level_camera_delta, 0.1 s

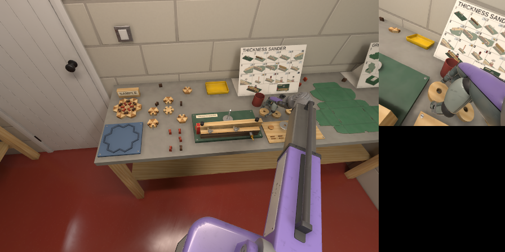R 445 768 696, -33 94 -3, -10 0 100, 25, tips 15 13 122, 15 75 123, 7 32 71, -8 28 65, -17 31 57. Base. Camera 828, 0 80 60, 100 0 0

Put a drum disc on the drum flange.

R451472492500500500485t501518497i502479497m500501499r500501497l500500501 B500500500
